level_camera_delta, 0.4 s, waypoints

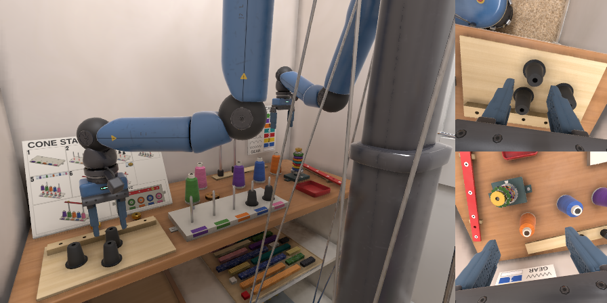R 252 167 1126, 0 100 0, -85 0 -52, 94. L -285 321 521, 0 100 0, -85 0 -53, 48. Base. Camera 424, 0 25 97, 100 0 0

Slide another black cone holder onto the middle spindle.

R500500500 L496551495499500501500 B500500500
